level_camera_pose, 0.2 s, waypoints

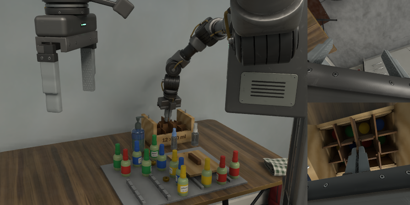R 71 581 1607, -8 98 19, 91 0 41, 3. L -128 141 511, 0 100 0, -23 0 -97, 110. Base. Camera 1441, 0 29 96, 100 0 0
R518645652492598519591500541003 L468535378500600500477500403110 B500500500

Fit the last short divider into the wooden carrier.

R518646652492598519591500541000
